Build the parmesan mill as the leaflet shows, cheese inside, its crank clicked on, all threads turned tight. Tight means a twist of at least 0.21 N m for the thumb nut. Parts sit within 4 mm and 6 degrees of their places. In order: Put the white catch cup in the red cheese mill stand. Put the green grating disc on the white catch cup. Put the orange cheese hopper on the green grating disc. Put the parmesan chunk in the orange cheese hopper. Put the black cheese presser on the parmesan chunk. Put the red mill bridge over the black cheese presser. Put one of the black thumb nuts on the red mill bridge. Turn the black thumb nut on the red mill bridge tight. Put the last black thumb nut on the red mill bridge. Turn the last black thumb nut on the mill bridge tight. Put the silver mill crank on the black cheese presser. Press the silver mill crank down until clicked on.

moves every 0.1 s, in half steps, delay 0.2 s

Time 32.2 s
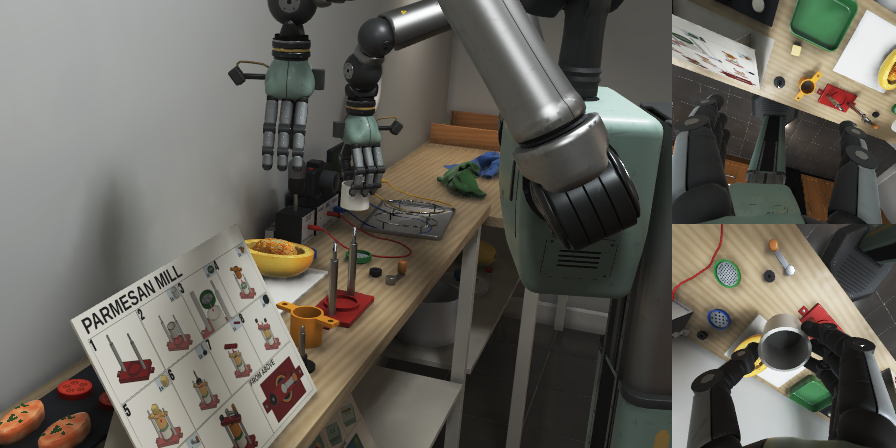C518 R514615688500600498547498412047t500468644i523526646m500532647r477526646e584515699 L482577596500600501507499600126t500576645i523426647m500426647r477426647e533498532

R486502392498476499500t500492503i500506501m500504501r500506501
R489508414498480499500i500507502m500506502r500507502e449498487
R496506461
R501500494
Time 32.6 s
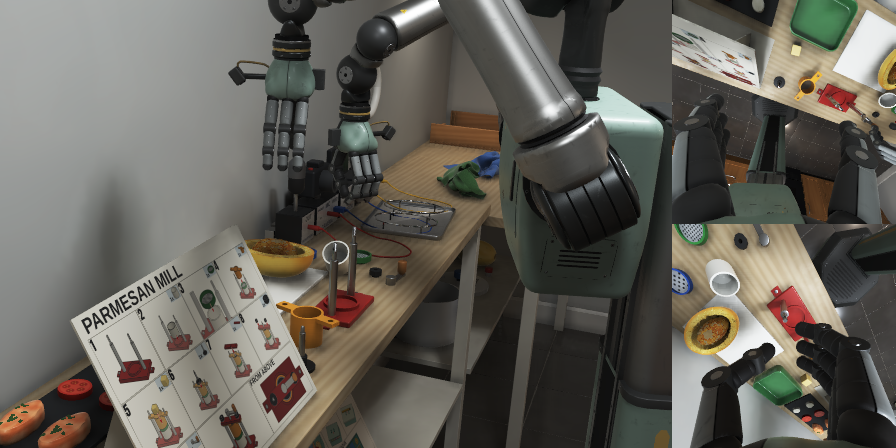C518 R510614665501600498563497422028t500478643i523523645m500524646r477524645e575511694 L482577596500600501507499600126t500576645i523426647m500426647r477426647e533498532

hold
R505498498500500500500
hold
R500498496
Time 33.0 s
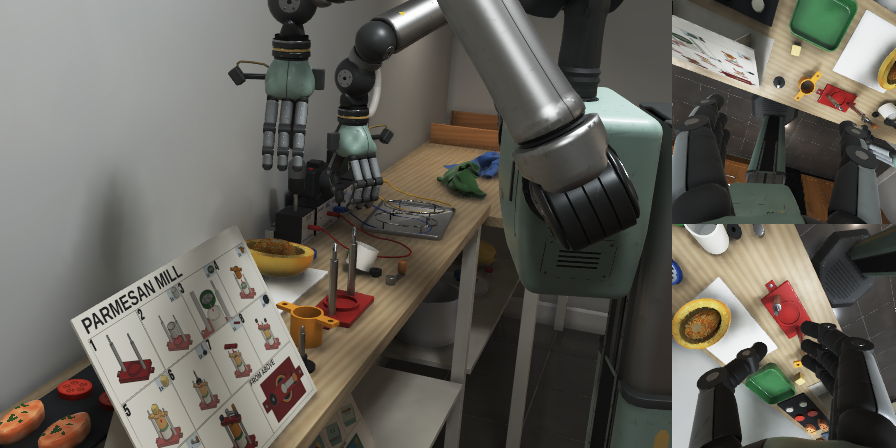C518 R510615663501600497564497423039t500471645i523527647m500528647r477528647e572512695 L482577596500600500507500600126t500576645i523426647m500426647r477426647e533498532

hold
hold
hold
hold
